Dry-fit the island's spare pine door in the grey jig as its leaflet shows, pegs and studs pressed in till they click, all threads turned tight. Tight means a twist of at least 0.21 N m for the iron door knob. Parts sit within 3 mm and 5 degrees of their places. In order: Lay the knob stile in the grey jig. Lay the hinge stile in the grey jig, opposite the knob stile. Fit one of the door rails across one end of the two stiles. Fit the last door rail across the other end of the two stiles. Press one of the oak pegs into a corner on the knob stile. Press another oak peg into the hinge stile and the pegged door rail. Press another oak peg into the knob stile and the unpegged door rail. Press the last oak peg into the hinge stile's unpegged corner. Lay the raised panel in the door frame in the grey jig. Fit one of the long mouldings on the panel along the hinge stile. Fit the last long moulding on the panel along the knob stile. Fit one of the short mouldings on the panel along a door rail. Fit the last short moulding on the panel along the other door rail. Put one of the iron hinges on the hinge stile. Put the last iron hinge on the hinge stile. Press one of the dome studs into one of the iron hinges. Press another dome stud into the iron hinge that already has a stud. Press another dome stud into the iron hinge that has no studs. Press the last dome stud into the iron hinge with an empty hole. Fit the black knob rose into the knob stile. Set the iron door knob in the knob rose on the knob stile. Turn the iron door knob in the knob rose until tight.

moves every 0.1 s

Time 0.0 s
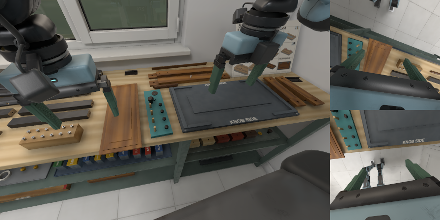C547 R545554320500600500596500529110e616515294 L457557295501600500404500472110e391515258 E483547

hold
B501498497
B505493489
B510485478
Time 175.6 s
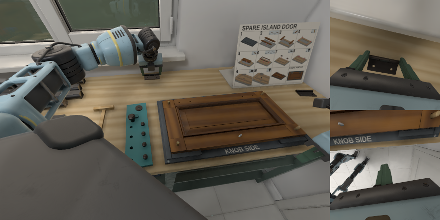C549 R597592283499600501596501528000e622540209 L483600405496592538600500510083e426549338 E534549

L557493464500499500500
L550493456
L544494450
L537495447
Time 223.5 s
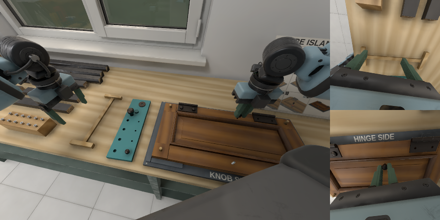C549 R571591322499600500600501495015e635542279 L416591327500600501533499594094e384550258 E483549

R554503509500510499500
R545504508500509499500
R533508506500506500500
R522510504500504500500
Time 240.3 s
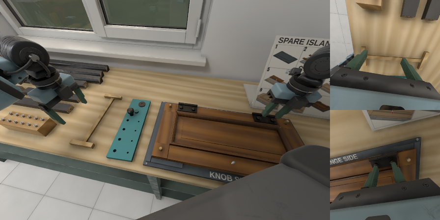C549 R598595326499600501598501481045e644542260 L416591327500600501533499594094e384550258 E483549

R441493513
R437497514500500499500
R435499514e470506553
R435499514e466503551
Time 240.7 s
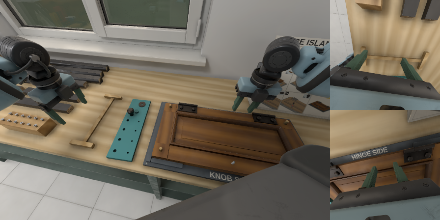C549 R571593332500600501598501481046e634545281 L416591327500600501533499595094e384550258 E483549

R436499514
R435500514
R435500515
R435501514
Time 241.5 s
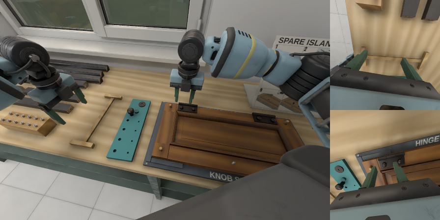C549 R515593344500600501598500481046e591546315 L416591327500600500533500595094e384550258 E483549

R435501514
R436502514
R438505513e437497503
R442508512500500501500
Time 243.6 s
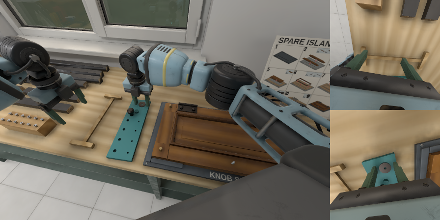C549 R473608353500600501598500480042e541551315 L416591327500600501533499595094e384550258 E483549

R500501500500500500460
R501500500500500500490
R501500500500500500490
R500501500500500500490
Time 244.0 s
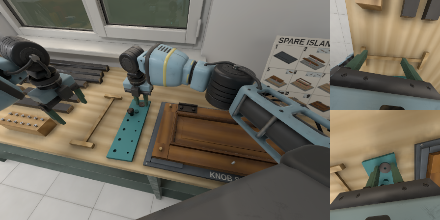C549 R473608353500600501598500480031e541552315 L416591327500600501533499595094e384550258 E483549

hold
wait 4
R503492496500499500500 L512501503500499500460
R507483489500497500500e516490505 L525501506500498500460
R515477479500493500500e527487508 L537501508500498500460
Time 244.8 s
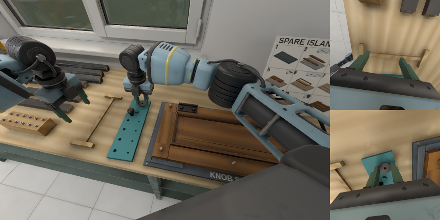C549 R474605351500600501598501482031e544550316 L421591328500600500531499595076e387550261 E483549

R522478469500490500500 L544501509500497500465
R529480459500487500500 L551502511500496500500
R533480453499485500500 L554502512500496500500
R533482452499485500500 L552503511500496500500
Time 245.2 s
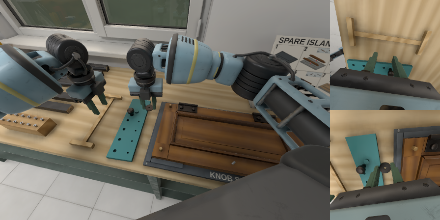C549 R484597337499600502600501497031e562547319 L439591332500600500527500596041e399550270 E483549

R531485455499485500500e533494500 L547504510500496500500
R527489460499487499500e528494499 L541505509500497500500
R523493466499489499500e522496498 L534505507500498500500
R517498475499492500500 L525506506
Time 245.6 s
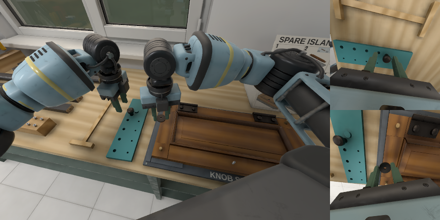C549 R497590317499600501598501519031e574545318 L460593336500600500522500598041e412550277 E483549

R511502482499494500500 L517508504500499499500
R506503491 L508507502
hold
L500500500
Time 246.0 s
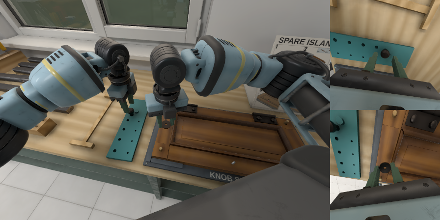C549 R500591312498600500597501524031e577545318 L465596337501600500521500598041e416552278 E483549

hold
hold
hold
L500510500
L501519500
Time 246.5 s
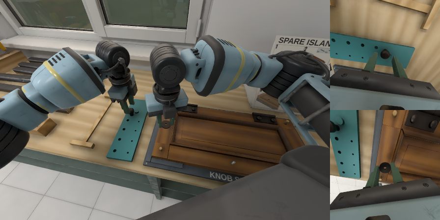C549 R500591312499600500597501524031e577545318 L465599337501600500521500598041e416552278 E483549

L500521500
L500516500
R500500499 L500509500
hold
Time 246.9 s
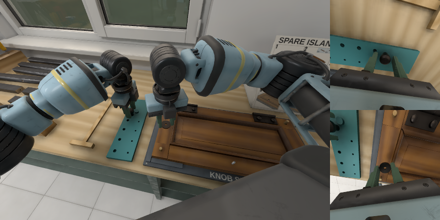C549 R500591312499600500597501524031e577546318 L465604337501600500521500598041e416556277 E483549

hold
L500500500500500500460
hold
hold
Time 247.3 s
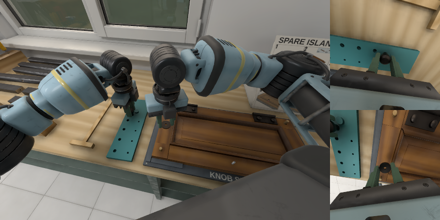C549 R500591312499600500597501524031e577546318 L465604337501600500521500598028e416556277 E483549

hold
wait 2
L500492500500502500500
L500483500500504500500
L500474500500506500500
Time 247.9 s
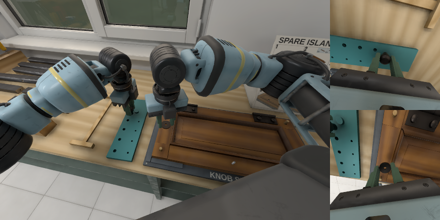C549 R500591312499600500597501524031e577546318 L465601337501600500524500597027e416554278 E483549

R500500500 L501470500500507500500
L501470500500507500500
L500475500500507500500
L500486500
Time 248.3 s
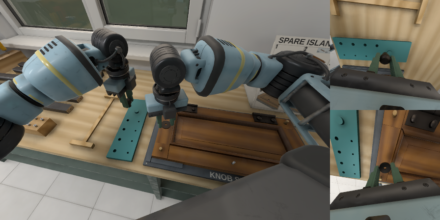C549 R500591312499600500597501524031e577546318 L465589337501600500534500594027e416548278 E483549

L500495500
hold
hold
hold
B500500497
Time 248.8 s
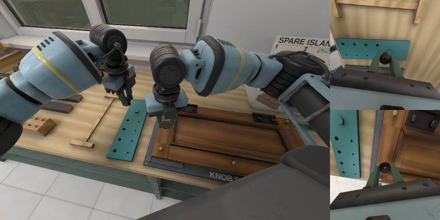C549 R500591312499600500597501524031e577546318 L465588337501600500535500594027e417547279 E483549

B500500489
B500500477
B500500465
B500499454
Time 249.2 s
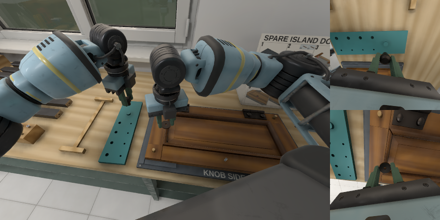C549 R500591312499600500597501524031e578546318 L465588337501600500535500594027e417547279 E483549

B500499444
B500500436
B499500430
B499499425
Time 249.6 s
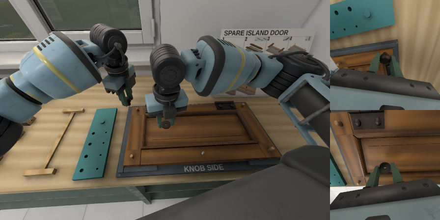C549 R500591312499600500597501524031e574546320 L465588337501600500535500594027e415547276 E483549

B500499422
B500500421
B500500423
B500499427
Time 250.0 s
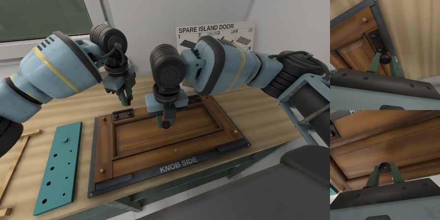C549 R500591312498600500597501524031e574546320 L465588337501600500535500594027e415547276 E483549

B500499432
B499499439
B499500448
B500500458
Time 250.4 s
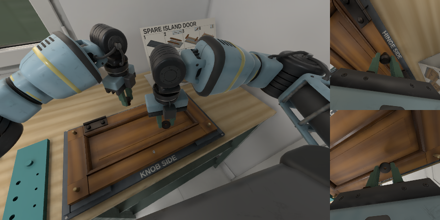C549 R500591312498600500597502524031e575546319 L465588337501600500535500594027e415547277 E483549

B500500469
B500500481
hold
hold
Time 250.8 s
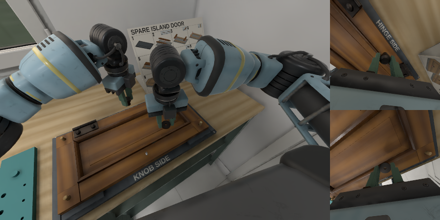C549 R500591312498600500597501524031e577546318 L465588337501600500535500594027e417547279 E483549

hold
hold
hold
R492500491500496500500 L492498491500502500500e486496495
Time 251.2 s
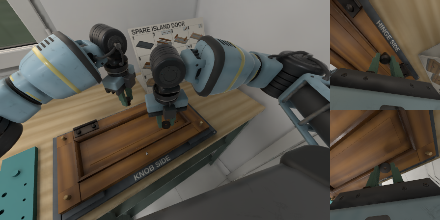C549 R500591312499600500597501524031e577546318 L465588337501600500535500594027e417547278 E483549

R483501482500492500500 L484496481500504500500e472492489
R476502474500488500500 L476495473500505500500e464495484
R473503471500487500500 L474496469500506500500e463499481
R474505471500487500500 L475498470499506500500e465494480
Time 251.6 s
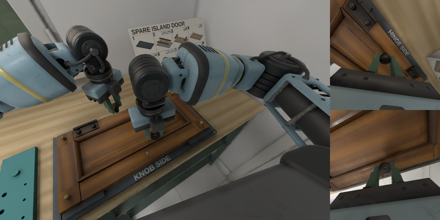C549 R489592301499600500591501541031e567546319 L455586326501600501542499591027e403545273 E483549

R478506475500489500500 L478500474499505500500e470492481
R484508482500492500500 L484503480499504500500e478497485
R489509488500495500500 L489505486500503500500
R494506494500497500500 L494504493
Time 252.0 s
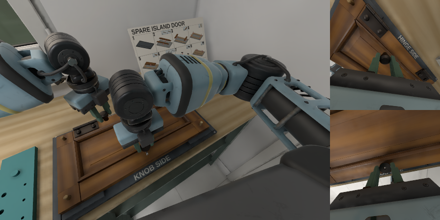C549 R483595294499600500586501551031e557547319 L448587318501600500547499588027e393543266 E483549

hold
L500500500499500500500
hold
hold
hold
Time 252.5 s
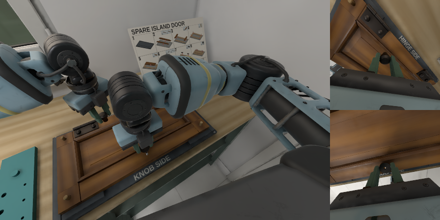C549 R483596294499600500586501551031e556548318 L448587318501600499547500588027e392544265 E483549

R503502495
R506505491
R505505493500500499500
R502504498
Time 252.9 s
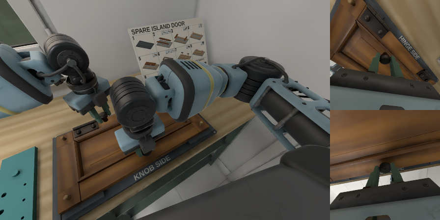C549 R484597291499600500586501551031e557549319 L448587318501600500547500588027e392544266 E483549

R500506500
R500508500
hold
R500502500
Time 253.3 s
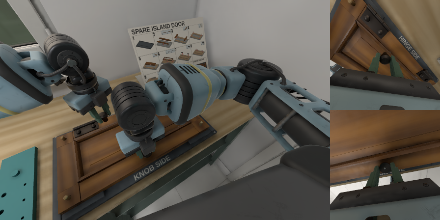C549 R485599291500600500586500551031e557550318 L448587318501600500547500588027e392544265 E483549

hold
hold
R500503500
R500506500
R500507500
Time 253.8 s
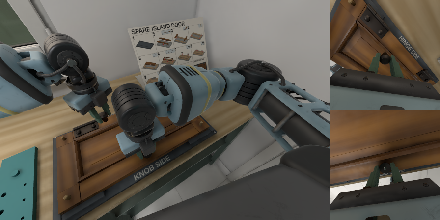C549 R484601291500600500586500551031e557551318 L448587318501600500547500588027e392544266 E483549

R500505500
hold
hold
hold
R500500500500500500511
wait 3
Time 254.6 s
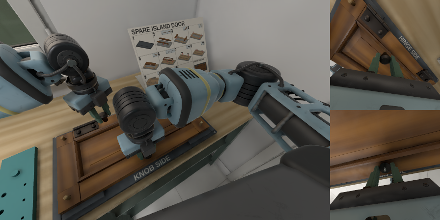C549 R484602291500600500586500551031e557552318 L448587318501600500547500588027e392544266 E483549

hold
hold
hold
hold
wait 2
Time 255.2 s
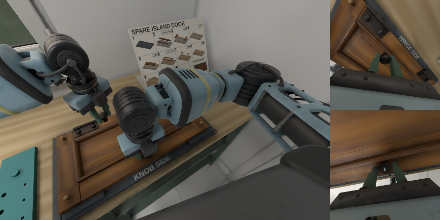C549 R484602291500600500586500551042e557552318 L448587318501600500547500588027e392544266 E483549

R501488501500501500500
R504476505500502500500
R512471518500507500500
R522474531500513500500 L502500498500501500500
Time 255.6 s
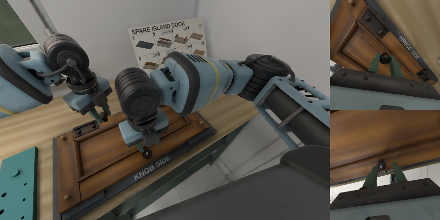C549 R488593296500600500590500545042e560548319 L448587318501600500547500588027e392544266 E483549

R529476541500517500500e540484501 L513500492500505500500
R533478546500519500500 L525500483500510500500
R534479548500520500500 L538501473500515500500
R534481547500521500500 L546502467500519500500
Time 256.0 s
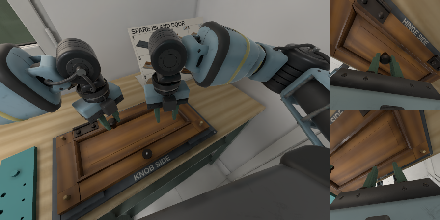C549 R502583316499600500598501517042e577542318 L460588309501600500561500579027e394544267 E483549

R532484545500520500500 L550503464500521500500
R529486542501518500500 L550503464500521500500
R525489537501515500500 L545504468500518500500
R522493531500513500500 L537505473500515500500
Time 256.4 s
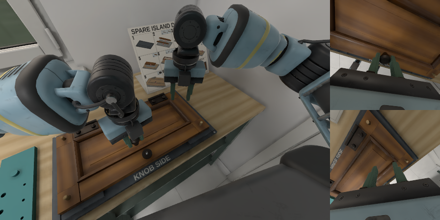C549 R514578333499600500600501492042e587540316 L480589294500600500581499558027e405545274 E483549

R517498524500510500500e512496496 L527508480499511500500
R511502517501507500500 L519509486499508500500
R505503509 L510506493
R502502502500501500500
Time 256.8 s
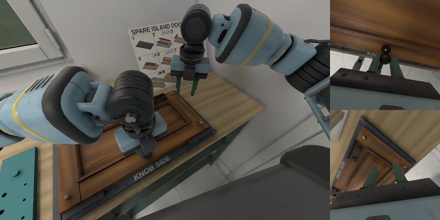C549 R518579339499600501599501484042e591540315 L487592289500600500587500550027e411547276 E483549

hold
hold
hold
L499501503
L497503506
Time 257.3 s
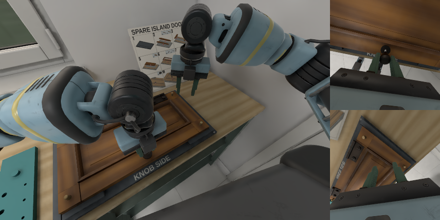C549 R519579339499600501599501483042e591540315 L487593290500600500586500550027e411548276 E483549

L498504504499500499500
L499504502
L500506500500500500500
L500507500
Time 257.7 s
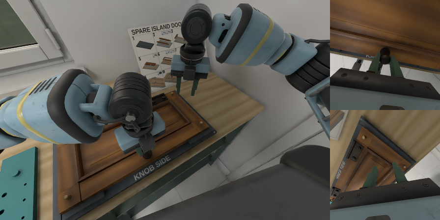C549 R519579339499600501599501483042e591540314 L486595291501600499587500550027e410549276 E483549

hold
L500501500
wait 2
L500501500
L500502500
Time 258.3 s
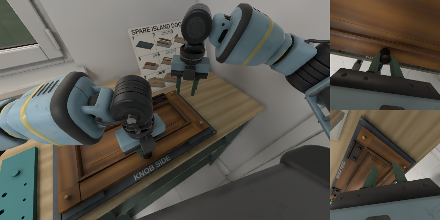C549 R519579339499600501599501483042e591540315 L486596291501600499587500550027e410550276 E483549

L500503500
L500503500
L500500500
hold
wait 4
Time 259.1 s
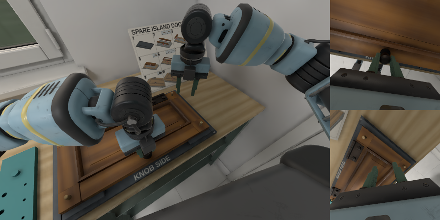C549 R519579339499600501599501483042e591540314 L486597291501600499587500550027e410550276 E483549

L500500500500524500500
L500501500500548500500
L500501500499557500500
L500501500499557500500
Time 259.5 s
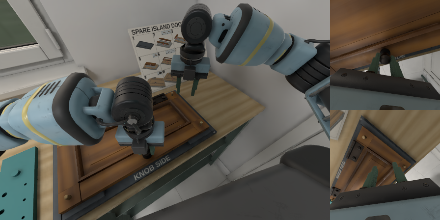C549 R519579339499600501599501483042e591540315 L486597291500600498599500487027e410550276 E483549

L500501500500558500500
L500501500500558500500
L500501500500557501500
L500501500500557501500
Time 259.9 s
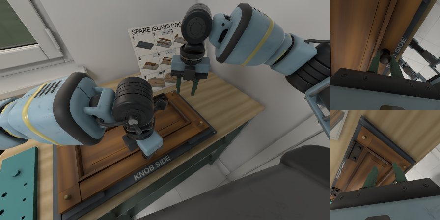C549 R519579339499600501599501483042e591540315 L486597291499600499555500417027e411549276 E483549

L500501500499558500500
L500501500499558500500
L501501500500558500500e499495500
L501501500499558500500
